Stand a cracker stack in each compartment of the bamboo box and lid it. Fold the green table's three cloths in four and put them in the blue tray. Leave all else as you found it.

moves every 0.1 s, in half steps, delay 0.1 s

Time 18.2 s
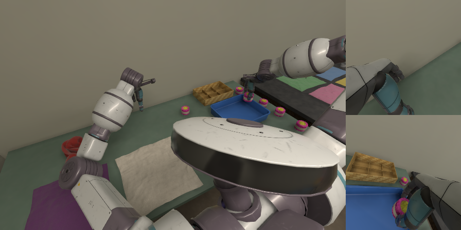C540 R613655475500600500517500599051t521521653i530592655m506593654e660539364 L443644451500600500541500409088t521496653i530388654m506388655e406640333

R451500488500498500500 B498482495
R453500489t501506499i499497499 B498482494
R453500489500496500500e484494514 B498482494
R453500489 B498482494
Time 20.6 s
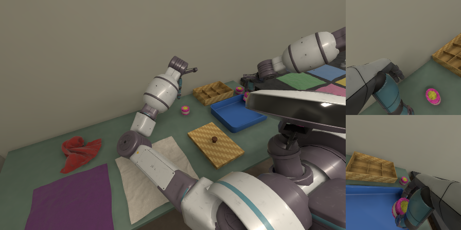C540 R614655476501600500517500599051t522521653i529592654m506593654e687535393 L498644478500600500533500406088t521496653i530388654m506388655e451640363

R466500490 B499486496
R468502491499498502500e474490512 B499487496
R465502492e474490512 B499488496
R465500492500498500500 B498488496
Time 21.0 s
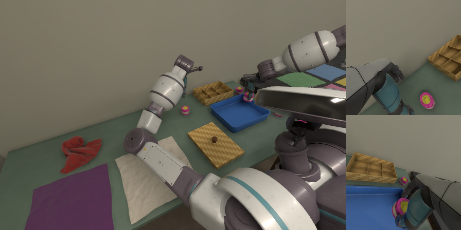C540 R614655476500600500517500599051t522521653i529592654m506593654e689533397 L506643481500600500532500405088t521496653i530388654m506388655e457640367

R468498491500498500500 B498488496
R472498492500498500500 B498488496
R472500492 B499488497
R469502492500498500500 B499489497
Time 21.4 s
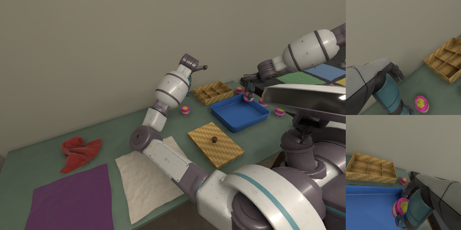C540 R615655475500600500517500599051t522521653i529592654m506593654e690532400 L513643483500600500531500405088t521496653i530388654m506388655e463640371

R470500495 B499490497
R471500493 B499490497
R474498493 B499490497
R475500494499498502500t499506499 B499490497
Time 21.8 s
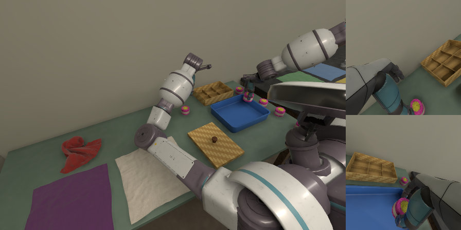C540 R614655475500600500517500599051t522521653i529592654m506593654e690531403 L518644486500600500530500405088t521496653i530388654m506388655e468640374

R477500495 B499491497
R477500495500498500500 B499492497
R478500493 B499492497
R478500493 B499492498
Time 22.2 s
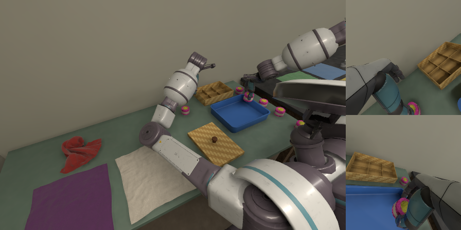C540 R614655476500600500517500599051t521521653i529592654m506593654e691530405 L524644488500600500529500404088t521496653i530388654m506388655e472640376

R480500494 B499492498
R482500495500498500500 B499493498
R483500496 B499494498
R483498496e482492503 B499494498
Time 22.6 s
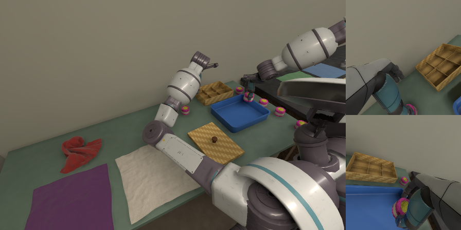C540 R615655476500600500517500599051t521521653i529592654m506593654e691530407 L528644490500600500529500404088t521496653i530388654m506388655e476640378

R484498495 B499494498
R486500496 B500494498
R488502497 B500495499
R487500499 B500496499
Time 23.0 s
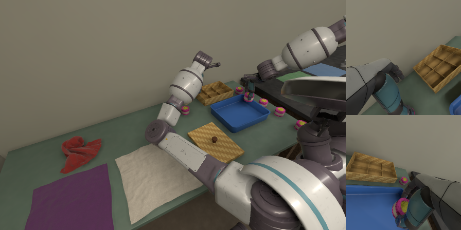C540 R615655475500600500517500599051t521521653i529592654m506593654e691529408 L532643491500600500528500404088t521496653i530388654m506388655e479640380

R489500498 B499496499
R491498496500498500500 B499497499
R493498496 B499497499
R492500497 B500497499
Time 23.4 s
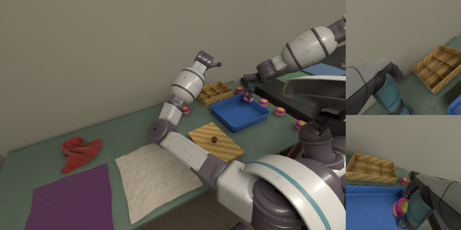C540 R614655475500600500517500599051t521521653i529592654m506593654e691528409 L533643491500600500528500404088t521496653i530388655m506388655e481640380

hold
R494500501 B500498499
hold
hold
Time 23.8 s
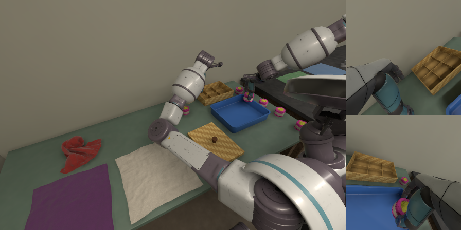C540 R614655476500600500517500599051t521521653i529592654m506593654e692528410 L535644492500600500528500404088t521496653i530388654m506388655e482640381

R501500498
R498500499
hold
hold
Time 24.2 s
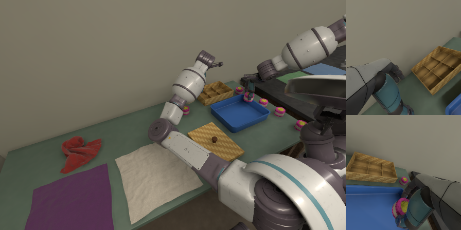C540 R615655475500600500517500599051t521521653i529592654m506593654e692528410 L535643492500600500528500404088t521496653i530388654m506388655e482640381

Rt501506500i501497500m500497499
hold
hold
Le496488500
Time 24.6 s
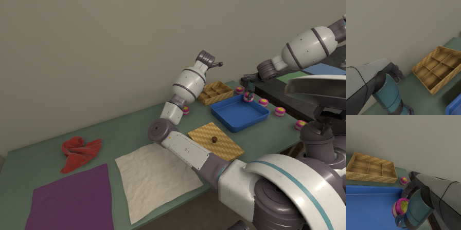C540 R615655475500600500517500599051t521521653i530592655m506593654e691528410 L535643492500600500528500404088t521496653i530388654m506388655e482640381

Le483464494
L500498500e473444487
Le470436483
Le475432487
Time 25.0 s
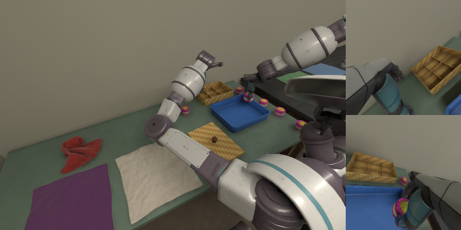C540 R615655475500600500517500599051t521521653i530592655m506593654e691528410 L535644492499600500528500404088t521496653i530388654m506388655e479633380

Le478430486
Le481430485
Le485430486
Le488432485
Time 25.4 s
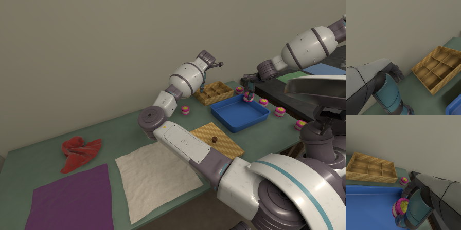C540 R615655475500600500517500599051t521521653i530592655m506593654e692528410 L535644492499600500528500404088t521496653i530388654m506388655e474619377

Le491428485
Le496430488
Le499432487
L500498500e501430487
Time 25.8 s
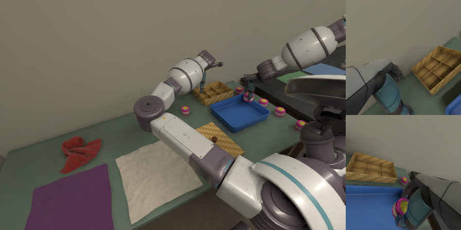C540 R615655475500600500517500599051t521521653i530592655m506593654e691528410 L535644492499600500527500404088t521496653i530388654m506388655e473604374

Le504434486
hold
Le500486496
hold
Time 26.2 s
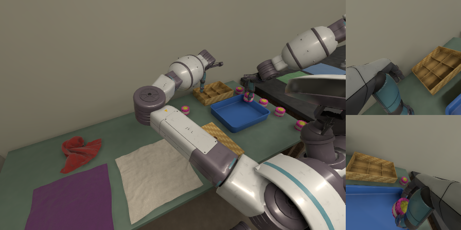C540 R615655475500600500517500599051t521521653i530592655m506593654e691528410 L535643492499600500527500404088t521496653i530388654m506388655e473592372

hold
hold
L491510496500508500500
L479522491500516500500
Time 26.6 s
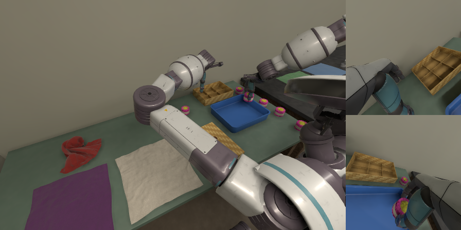C540 R615655475500600500517500599051t521521653i530592655m506593654e691528410 L535644492500600500527500404088t521496653i530388654m506388655e473591372

L468538487500524500500
L460546484501532498500
L457550482499536497500e459540460
L457546482498536499500e464536460
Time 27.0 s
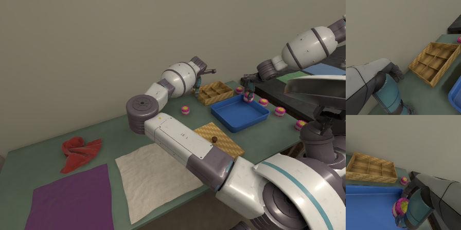C540 R615655475500600500517500599051t521521653i530592655m506593654e692528410 L528652489500600500508501400088t521496653i530388654m506388655e467597367

L459546483500534500500e467538462
L459548483501534498500e471538464
L459548483501534498500
L462540485500530500500
